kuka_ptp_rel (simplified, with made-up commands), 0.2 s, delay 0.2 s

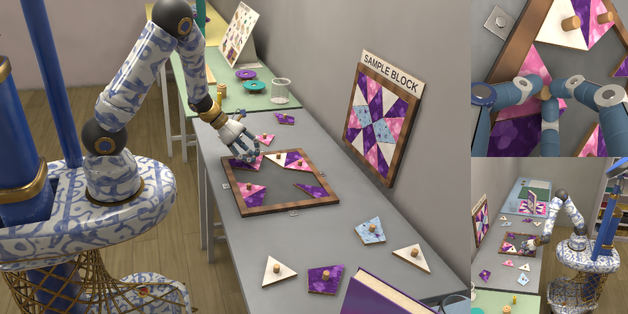R joints -2 30 33 135 76 -53 26, 496 94 38, 65 -31 -70, -3 -92 38, 11, tips 0 -16 146, 8 4 143, -14 9 147. Torso joints 499. Base. Camera 166 -861 685, 23 81 -55, 97 -26 2

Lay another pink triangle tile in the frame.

PTP_REL {A1 -0.37, A2 -3.32, A3 1.64, A4 -0.69, A5 5.38, A6 0.59, A7 -4.10}
GRIP(22.2)
SET_thumb({thumb_x 0.0, thumb_y -1.6, thumb_z 0.1})
SET_index({index_x 4.3, index_y 1.8, index_z 1.9})
SET_middle({middle_x -3.6, middle_y 0.8, middle_z 0.1})
